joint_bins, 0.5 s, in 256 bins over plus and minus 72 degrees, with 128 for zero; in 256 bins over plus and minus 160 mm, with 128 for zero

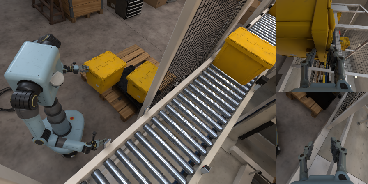R joints 1 13 73 58 -51 68, 453 -227 606, 46 52 -72, 88 -20 42, 55. L joints -48 30 89 -131 -47 80, 219 485 730, 96 25 -10, 9 5 99, 38. Torso joints 428. Camera 489 -727 2077, 16 58 -80, 98 -1 19

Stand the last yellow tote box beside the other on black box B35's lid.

128 128 131 128 128 129 134 116 140 147 148 124 114 0 92
